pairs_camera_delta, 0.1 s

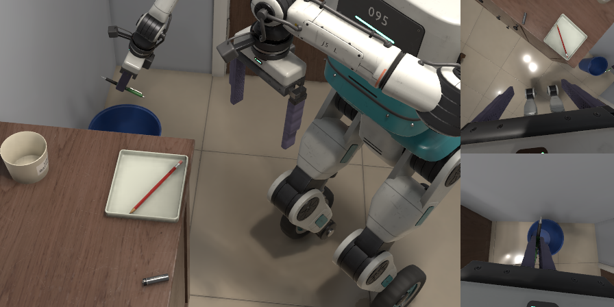R -312 -198 1946, -41 50 76, 22 -76 61, 9. L 57 -64 1223, -4 65 76, -65 -60 47, 128. Camera 1928, 4 -65 -76

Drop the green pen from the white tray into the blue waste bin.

R: position x=-8 y=-9 z=+52 rotation rx=-0.2 ry=+1.8 rz=+5.6 grip=-8 | L: position x=+0 y=+0 z=+0
